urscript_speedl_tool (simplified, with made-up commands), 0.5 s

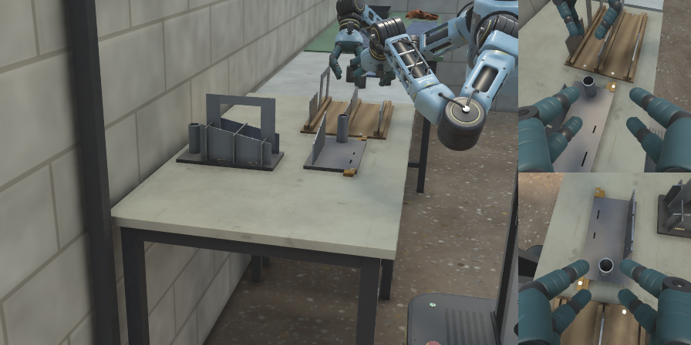R 265 394 1936, -8 82 -57, -99 -2 10, 30, tips 19 -23 131, 19 23 131, -19 23 131, -19 -23 131. L 304 370 1770, -4 64 76, 100 0 5, 50, tips 18 33 131, 19 -33 131, -19 -33 131, -19 33 131. Base. Camera 597, 0 35 94, 100 -1 0

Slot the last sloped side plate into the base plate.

right: speedl(in_tool([-0.002, 0.000, -0.001, 0.00, 0.00, 0.00]), a=5)
right: rq_move(186)
right: set_thumb([0.000, 0.000, 0.000])
right: set_index([0.000, 0.000, 0.000])
right: set_middle([0.000, 0.000, 0.000])
right: set_ring([0.000, 0.000, 0.000])
left: speedl(in_tool([0.002, 0.000, 0.002, 0.00, 0.00, 0.00]), a=5)
left: rq_move(140)
left: set_thumb([0.000, 0.000, 0.000])
left: set_index([0.000, 0.000, 0.000])
left: set_middle([0.000, 0.000, 0.000])
left: set_ring([0.000, 0.000, 0.000])
set_base([-0.007, -0.217, 0.139])
